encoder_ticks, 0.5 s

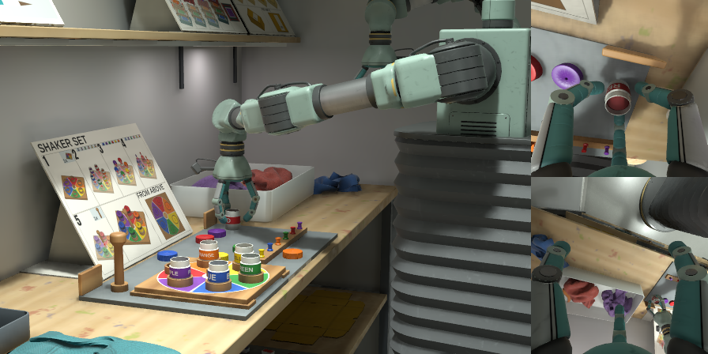R joints -27 133 28 115 -81 84 106, 408 -326 306, 0 0 -100, 0 100 0, 142, tips 0 -82 147, 71 41 147, -71 41 147. L joints 77 5 -85 46 -133 100 -27, 629 60 42, 0 0 -100, 79 -61 0, 51, tips 0 34 146, 29 -17 147, -29 -17 147. Torso joints 398. Base. Camera -368 1642 447, 49 -86 -16, -87 -50 0
1743,3557,2371,3354,1123,3000,3250,142,0,-82,147,71,41,147,-71,41,147,2919,2108,1080,2574,534,3185,1739,51,0,34,146,29,-17,147,-29,-17,147,398,0,0,2048

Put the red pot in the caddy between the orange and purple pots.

1743,3557,2371,3354,1123,3000,3250,142,0,-82,147,71,41,147,-71,41,147,2918,2115,1080,2585,533,3185,1743,51,0,34,146,29,-17,146,-29,-18,147,398,0,0,2048
